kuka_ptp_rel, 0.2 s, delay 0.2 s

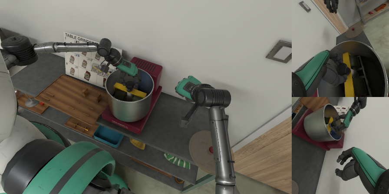R joints 19 81 0 117 92 -60 -53, 481 -330 361, 53 -21 -82, 36 93 -1, 20, tips 15 30 124, 24 64 125, 6 64 125, -10 41 66, -21 39 59. L joints 85 28 -82 92 85 -57 -4, 500 -47 257, 2 -1 -100, -41 91 -1, 39, tips 16 -18 124, 24 -73 125, 6 -73 125, -10 -43 56, -22 -42 51. Torso joints 337. Base. Camera 39 -325 833, 58 23 -78, 46 -89 8

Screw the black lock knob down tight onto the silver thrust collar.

R: PTP_REL {A1 -5.55, A2 -0.22, A3 4.69, A4 0.08, A5 -0.74, A6 0.66, A7 -0.11}
R: GRIP(45.7)
R: SET_thumb({thumb_x 1.0, thumb_y -1.3, thumb_z 0.1})
R: SET_middle({middle_x 0.0, middle_y 1.3, middle_z 0.0})
L: PTP_REL {A1 0.90, A2 -3.13, A3 -0.50, A4 -6.17, A5 2.31, A6 0.27, A7 -3.54}
L: GRIP(42.8)
L: SET_thumb({thumb_x -0.3, thumb_y 3.5, thumb_z -0.6})
L: SET_index({index_x 0.1, index_y -2.4, index_z -0.2})
L: SET_middle({middle_x 0.0, middle_y -2.4, middle_z -0.1})
SET_torso({t1 -1.3})
